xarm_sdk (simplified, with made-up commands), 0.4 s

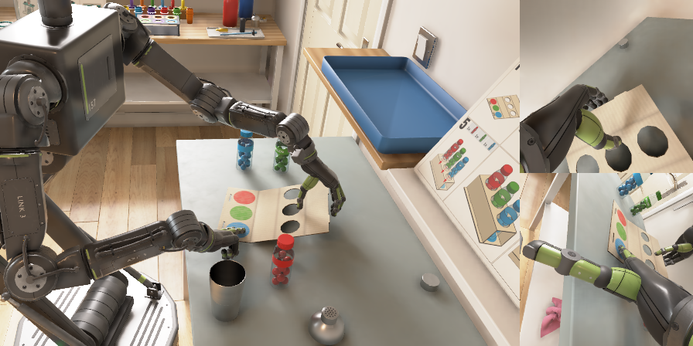R 423 -113 737, 29 -6 -95, 23 97 1, 96, tips 123 4 33, 29 152 84, 6 161 92, -10 38 59, -27 36 54. L 630 71 826, -5 -18 -98, -99 -8 7, 74, tips 15 -2 124, 21 -92 125, 4 -92 125, -12 -92 122, -28 -93 108. Base. Camera 580 -934 1610, -9 82 -57, 98 17 9
right.set_servo_cartesian([422.8, -112.8, 737.2, 179.3, 17.4, 166.2])
right.set_gripper_position(850)
right.move_thumb(122.7, 4.2, 33.4)
right.move_index(28.9, 152.0, 84.3)
right.move_middle(5.6, 161.0, 91.5)
right.move_ring(-10.4, 38.1, 58.9)
right.move_little(-27.5, 36.4, 54.1)
left.set_servo_cartesian([630.0, 70.6, 825.7, 176.0, -10.0, -84.8])
left.set_gripper_position(658)
left.move_thumb(15.4, -2.4, 124.2)
left.move_index(20.8, -91.7, 125.0)
left.move_middle(4.3, -91.8, 125.2)
left.move_ring(-12.3, -92.4, 121.8)
left.move_little(-28.1, -93.3, 107.8)
base.move(0.0, 0.0, 0.0)

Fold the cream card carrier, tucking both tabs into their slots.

right.set_servo_cartesian([418.4, -118.5, 721.9, 185.4, 16.9, 168.4])
right.move_thumb(122.2, 3.7, 33.3)
right.move_index(28.6, 143.2, 97.1)
right.move_middle(1.6, 150.0, 105.5)
right.move_ring(-10.4, 38.2, 58.9)
right.move_little(-27.3, 36.5, 54.2)
left.set_servo_cartesian([630.6, 70.5, 825.3, 176.0, -10.0, -84.7])
left.set_gripper_position(614)
left.move_thumb(15.4, -6.4, 124.2)
left.move_index(20.8, -86.7, 125.0)
left.move_middle(4.3, -87.8, 125.2)
left.move_ring(-12.3, -89.4, 121.8)
left.move_little(-27.1, -90.3, 108.8)
base.move(-0.1, 0.0, 0.0)
